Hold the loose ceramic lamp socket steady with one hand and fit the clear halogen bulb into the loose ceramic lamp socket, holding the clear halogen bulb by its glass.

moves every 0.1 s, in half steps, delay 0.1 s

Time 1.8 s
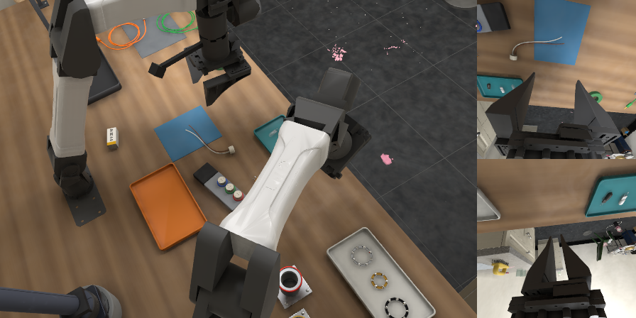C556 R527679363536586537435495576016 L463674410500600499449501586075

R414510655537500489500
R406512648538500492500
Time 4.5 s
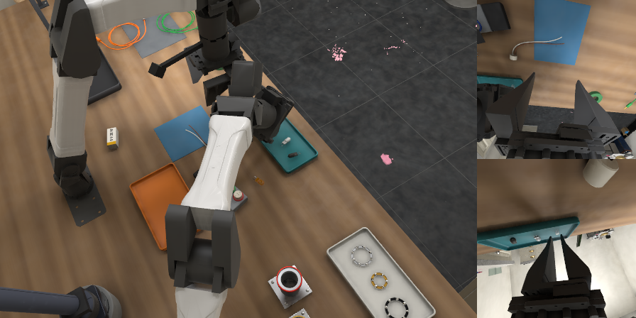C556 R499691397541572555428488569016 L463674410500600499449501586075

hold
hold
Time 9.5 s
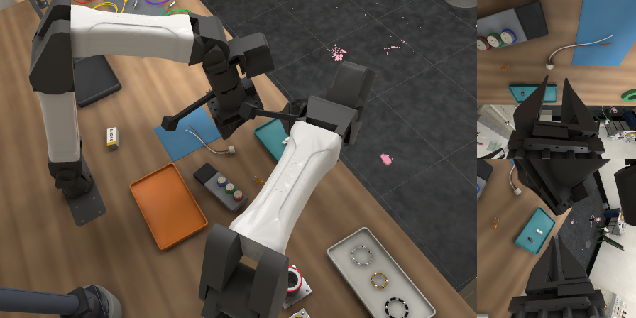C556 R506659381476567571516431571008 L476683387518598507460501592030

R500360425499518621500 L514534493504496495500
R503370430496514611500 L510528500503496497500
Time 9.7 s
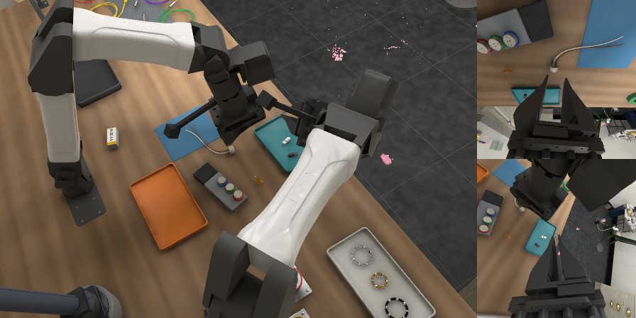C556 R507651376464559573538438569008 L476686385519598507461501592030

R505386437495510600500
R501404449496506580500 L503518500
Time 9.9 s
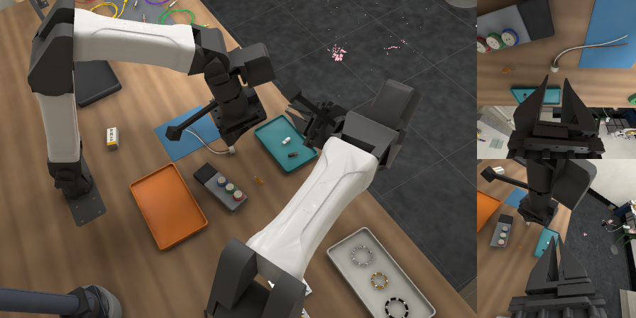C556 R509644372455549574554450567008 L477687386521598508460501592030

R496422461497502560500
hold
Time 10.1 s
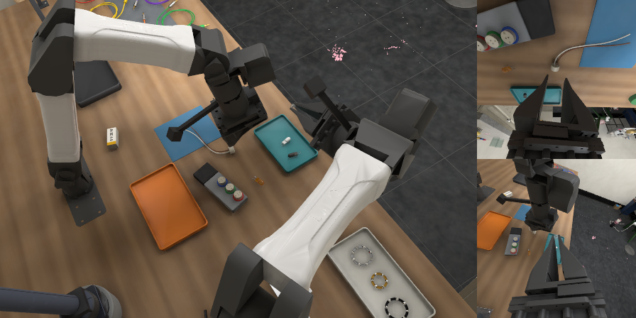C556 R511639369448542575564461566008 L478687386521597508460501592030

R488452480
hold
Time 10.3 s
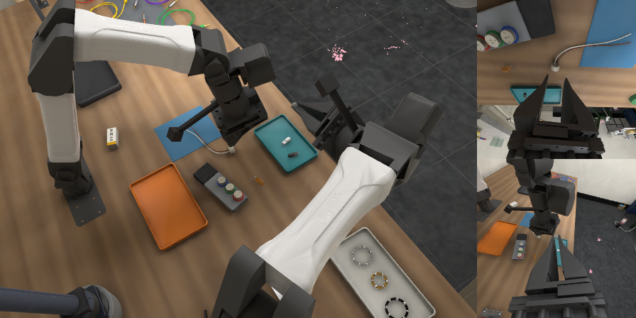C556 R511637368445538574567467566008 L478687386522597508460501592030

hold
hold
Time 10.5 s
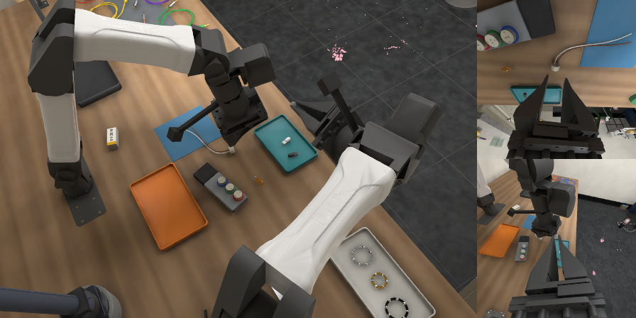C556 R510636367444536574568470567008 L478687386522597508460501592030

hold
hold
L496522499497500503500
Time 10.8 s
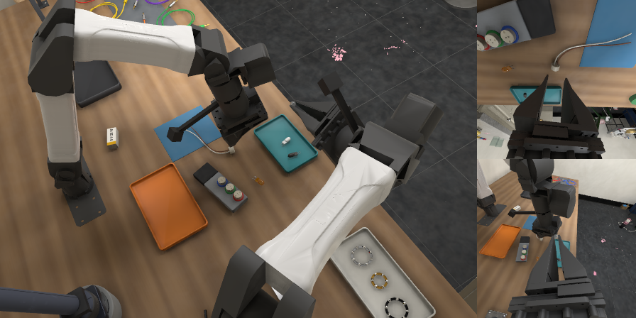C556 R510636367443536574568470567008 L478687386522597508460501592030

L496530499496502502500
L496542499493504502500
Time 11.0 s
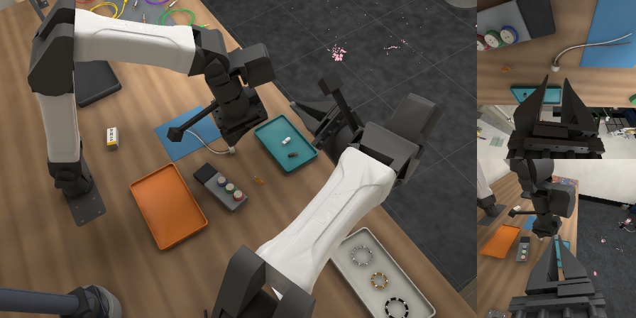C556 R510636367443536574568470567008 L478687386522597508460502592030

L495552496492504501500
L497558495
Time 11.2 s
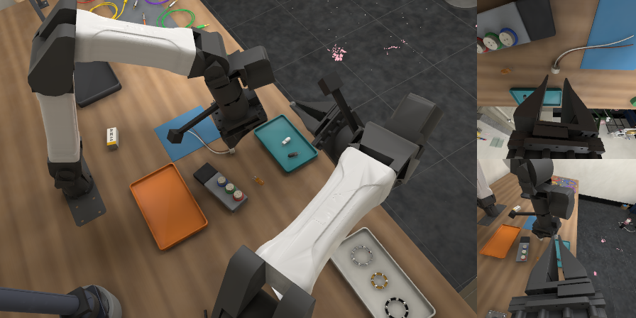C556 R510636367443536574568470567008 L477689386522597507460502592030

L498558496493504499500
L500548497
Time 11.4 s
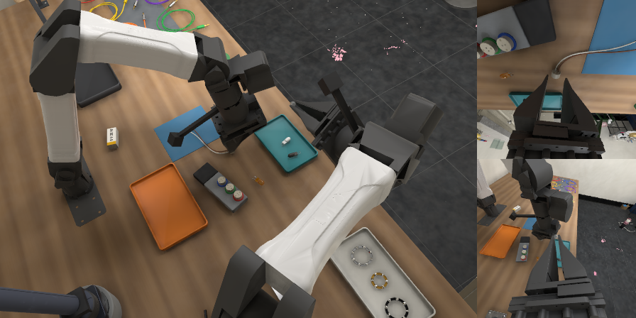C556 R510636367443536574568470567008 L477693385522597505461504592030

L503538500
hold
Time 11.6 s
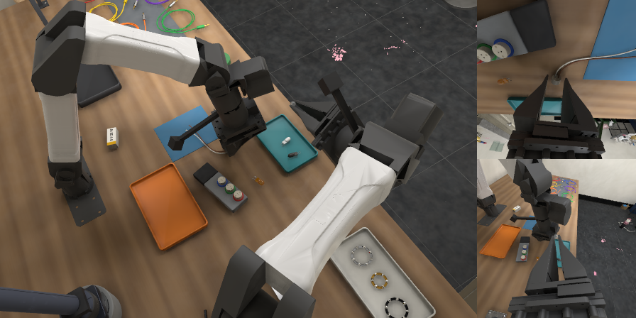C556 R510636367443536574568470567008 L477695385522598504461505592030

hold
hold
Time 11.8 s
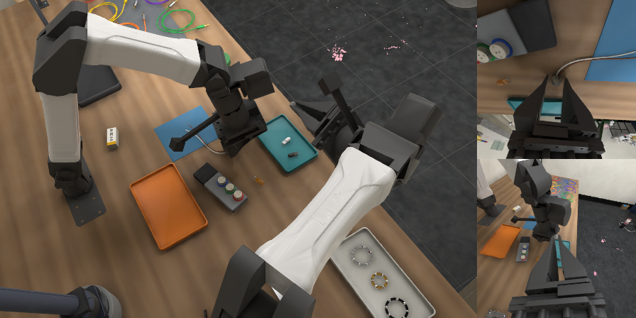C556 R510636367443536574568470567008 L477696385523597504461505592030

hold
hold
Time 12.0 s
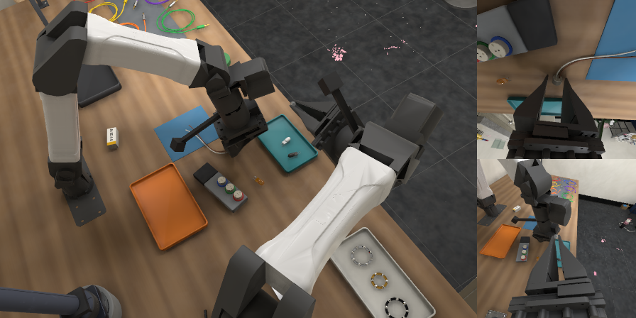C556 R510636367443536574568470567008 L478696385524597504461505592030

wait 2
L494518501497500503494
hold
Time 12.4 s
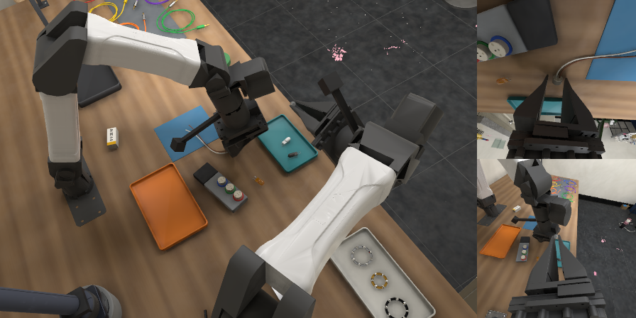C556 R510636367443536574568470567008 L478696385524597504461505592030

L492518501497500503494
hold
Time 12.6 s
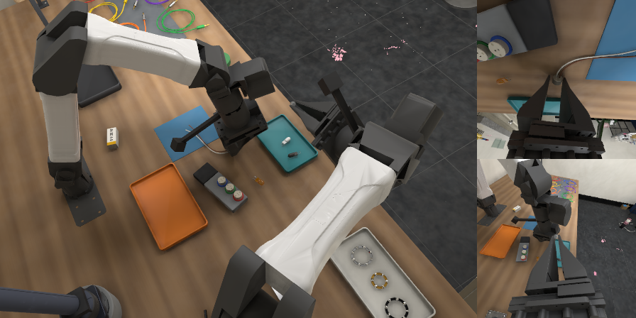C556 R510636367443536574568470567008 L478696385524597504461505592024

L493516499497502503494
L494514501
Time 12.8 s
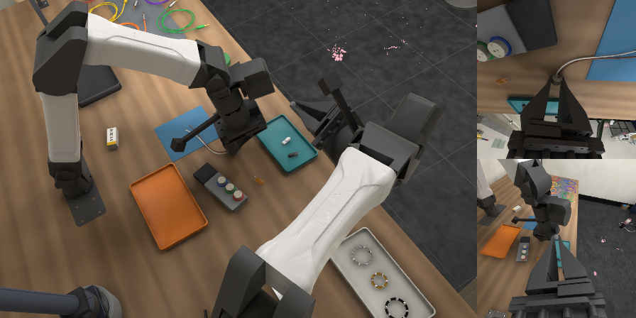C556 R510636367443536574568470567008 L478696385524597504461505592018

hold
hold
L494514501497500503494
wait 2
R488470493505498497500 L505478504500502497500
R484468497507496488500 L518438507499504489500
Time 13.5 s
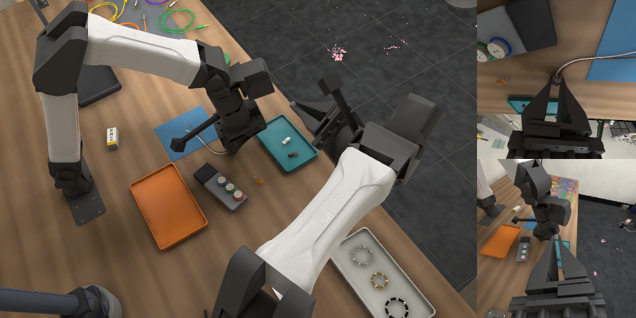C556 R510636367443536574568470567008 L478696385524597504461505592016

R476462498508494484500 L529388509499510479500
R470458499512492479500 L542342512499520463500
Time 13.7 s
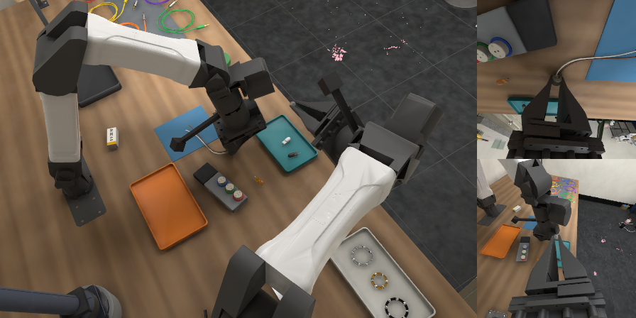C556 R510636367443536574568470567008 L478695385524597504462506592016

R466454500513492477500 L549320510502534442500
R462458499512490476500 L546324504505550429500
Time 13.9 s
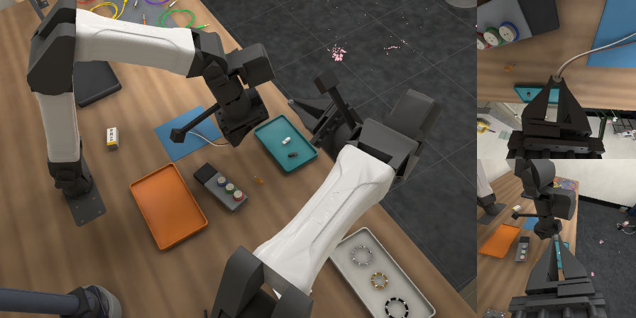C556 R508634367443536574565466568008 L482685386532595503465508593016

R462456499513490475500 L538350498510562422500
R464452496514490473500 L542378493517572420500
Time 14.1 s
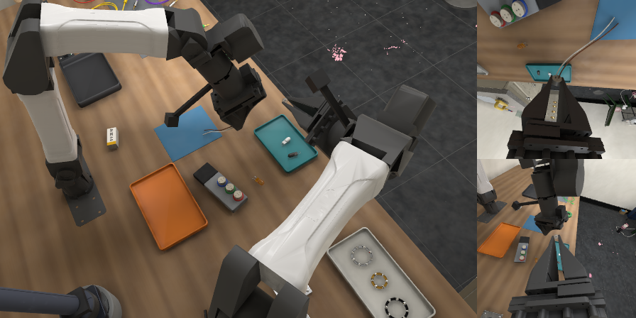C556 R506634368442537573563463569008 L485671387548588501476512596016

R467456496513492475500 L542404490525574419500
R471464494509494479500 L544412487532576417500
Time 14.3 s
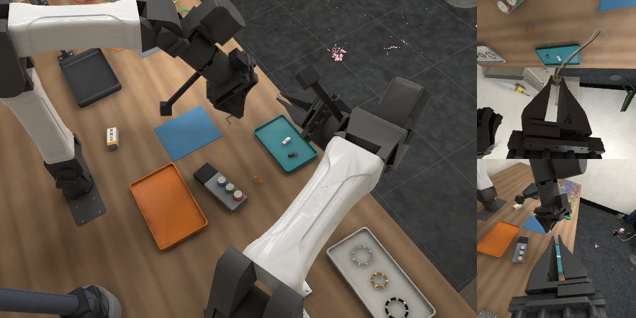C556 R504632368442538573559458569008 L486662387563578496492511599016

R477466494508494484500 L546410486541574412500
R482466493508496484500 L545400483548572407500
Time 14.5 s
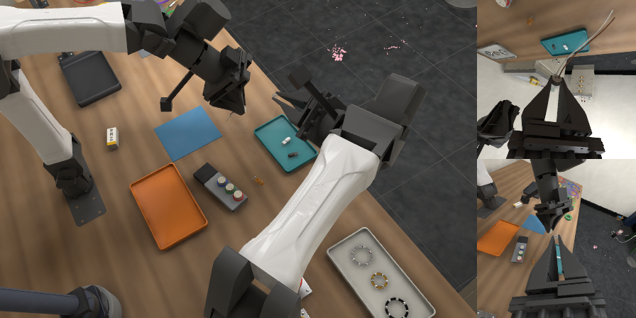C556 R502632368442539572557456569008 L488659386573568490509506599016

R485464493 L542394478556570404500
L538390469561566405500
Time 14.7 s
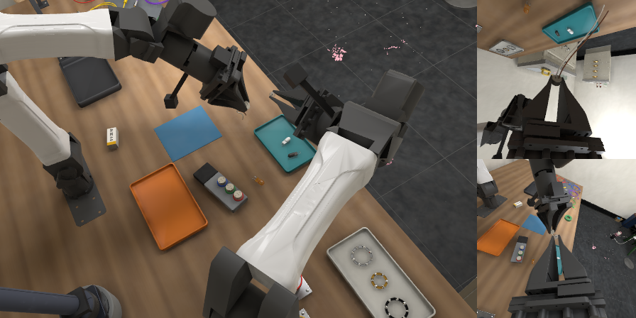C556 R502630368442539572555453569008 L489654385582555483524494597016

L534398458558558411500
L534406453553550420500
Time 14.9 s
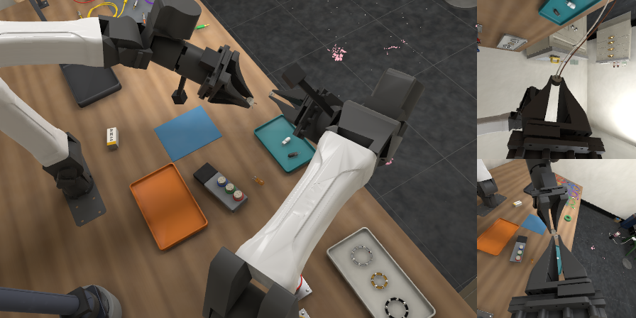C556 R502630368443539572555453569008 L491649383588541477535477591016

L542424459542536436500
L547440469533524454500
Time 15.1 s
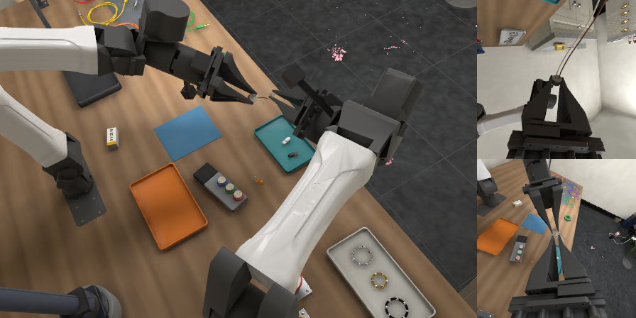C556 R501630368443539572554453569008 L493645380591529471539461584016

L539454481
L529474490
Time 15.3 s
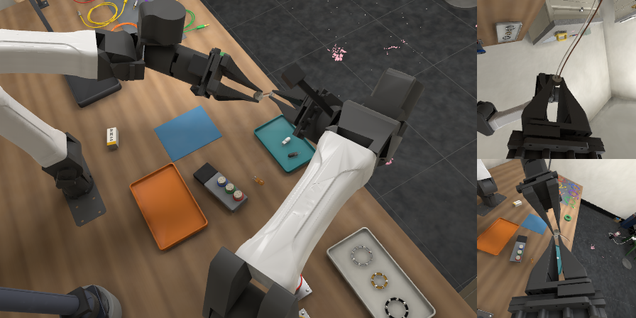C556 R501630368443540572554453569008 L496641378592522468539451578016

hold
hold
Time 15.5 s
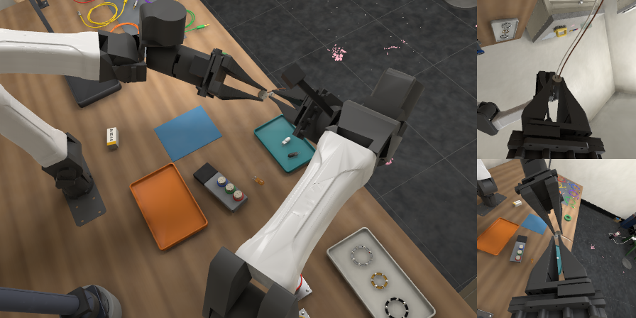C556 R501630368443540572554453569008 L497640377592520467538448577016

hold
hold
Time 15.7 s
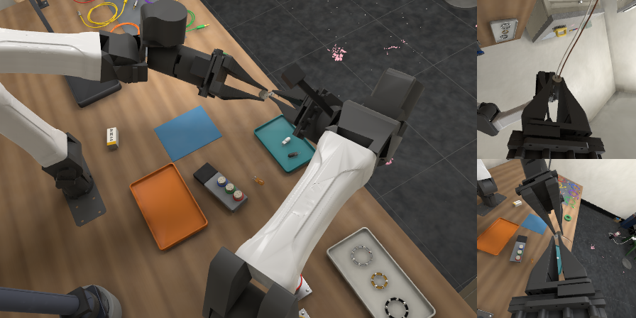C556 R501630368443540572554453569008 L497640377592520467538448576016

hold
hold
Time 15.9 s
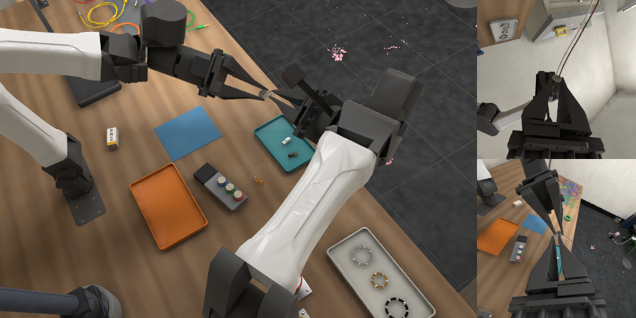C556 R501630368443540572554453569008 L497640378593519467538447576016

hold
R495504506497502500500 L504472495502500491500
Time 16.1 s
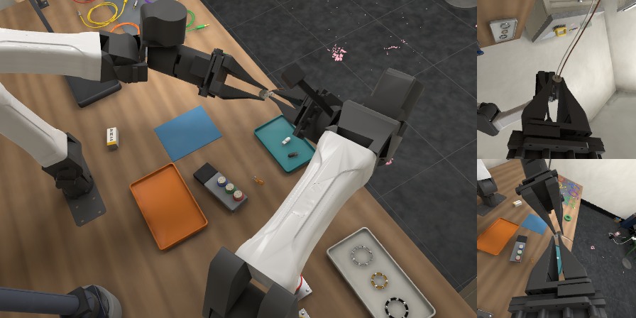C556 R501630368443540572554453569008 L498640378593519467538447576016

R498530519492504506500 L501454496500498487500
R496540530490506510500 L499446494499498486500
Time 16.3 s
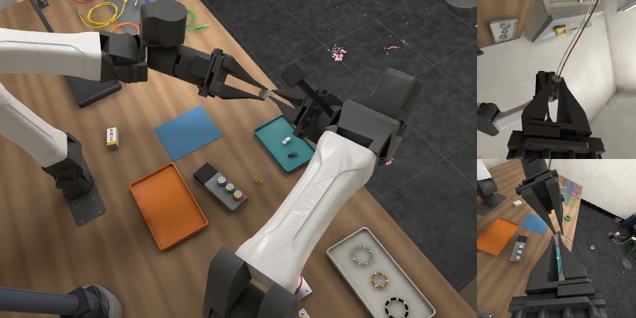C556 R501630368443540572555453569008 L498639377593519467538447576016

R493544536487506513500 L501442493498498483500
R494538539488506511500 L502440494
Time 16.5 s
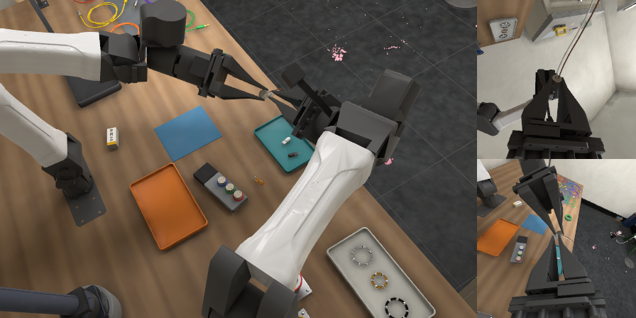C556 R501632370442540572556456570008 L497639377593519467537447576016

R495532537490506510500 L504442495500498484500
R499532533
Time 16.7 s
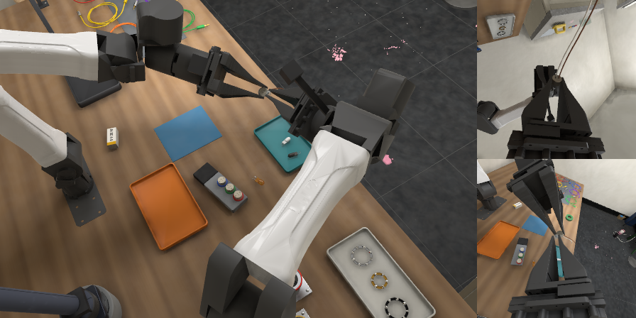C556 R500633372442539571558458570008 L497637377593517468536447577016

R504530527491506505500 L503452497500498487500
hold
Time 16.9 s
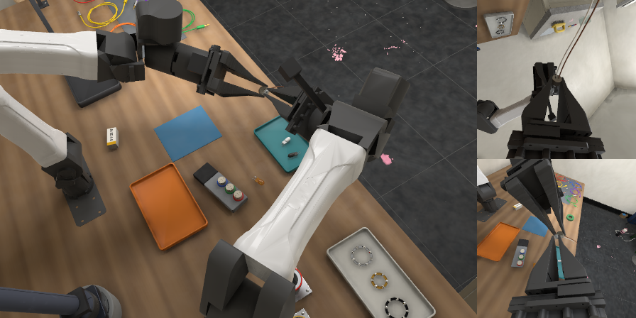C556 R499634373442540571559460571008 L498636377593516468536447577016

hold
hold
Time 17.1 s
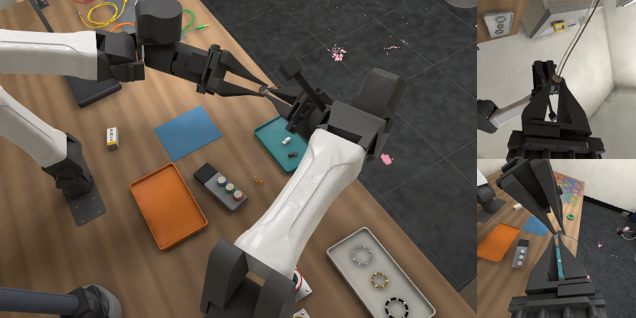C556 R499635374442540571560462571008 L498636377593516468536447577016

hold
hold
hold
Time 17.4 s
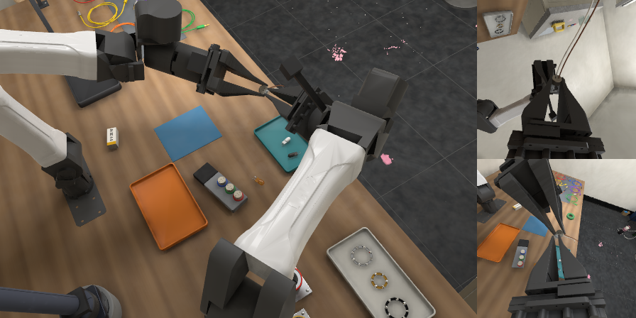C556 R499635374442540571560462571008 L498636377593516468535447577016

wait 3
R501500506502500501500 L502478488497502495500
R497488497505498504500 L501494480496504499500
R495486496505496504500 L501496480494504501500
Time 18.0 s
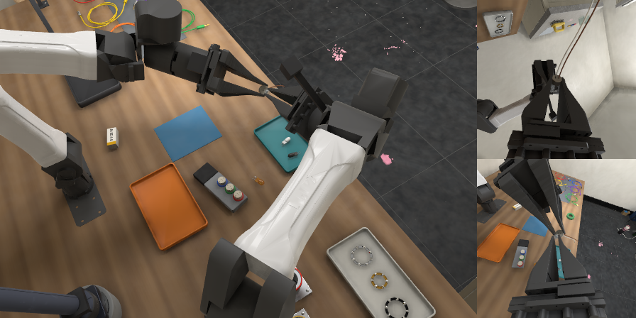C556 R499635374442540571560462570008 L497636377593516468536447577016

R495486496
L500496490
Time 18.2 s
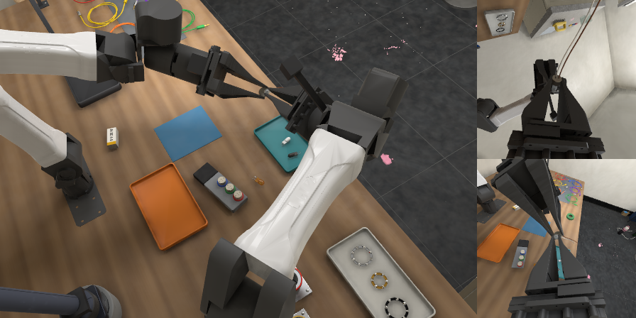C556 R499635374442540571560462570008 L498636375593516467537448577016

hold
R497490497503498503500
